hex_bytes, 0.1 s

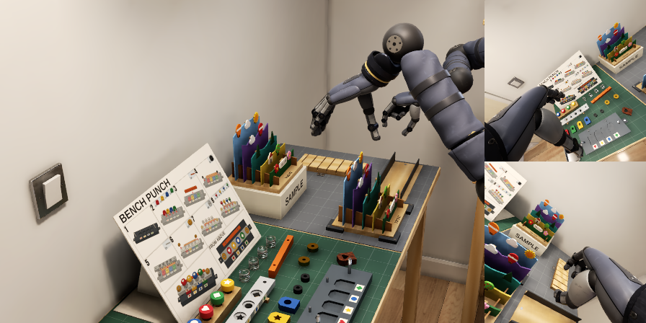R 414 702 1674, -28 95 14, -85 -31 42, 28, tips 15 17 124, 15 77 125, 6 43 74, -10 40 66, -22 39 59. L 194 498 1178, 0 100 0, 89 0 -45, 96, tips 15 12 123, 21 -106 124, 4 -106 125, -13 -107 122, -28 -104 102. Base. Camera 929, -2 43 90, 100 4 0

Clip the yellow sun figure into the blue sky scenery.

done
